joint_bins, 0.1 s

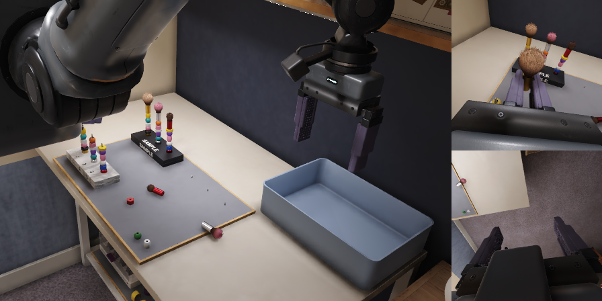R joints 2 132 6 126 -68 38 135, 344 -408 485, 0 0 -100, 0 -100 0, 94. L joints 24 77 -111 115 81 -27 -123, 348 449 174, 93 20 -32, 21 -98 -1, 16. Torso joints 688. Base. Camera -151 -746 792, 57 66 -49, 78 -62 7

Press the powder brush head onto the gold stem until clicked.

128 128 128 128 128 128 128 255 105 127 151 123 130 134 128 0 128 128 128 128
